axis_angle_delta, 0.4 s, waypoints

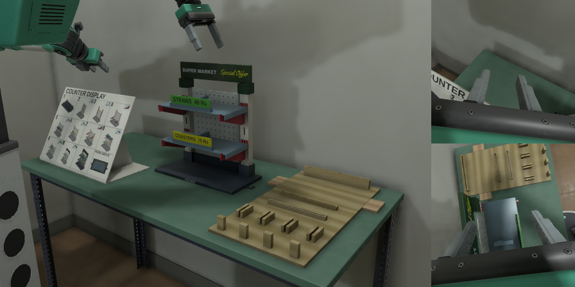R 359 -425 425, -17 -47 -87, -93 37 -2, 88. L 494 37 335, 86 1 -51, 0 -100 -1, 42. Base. Camera -771 -791 478, 91 28 -29, 29 -96 -2

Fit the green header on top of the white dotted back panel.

done
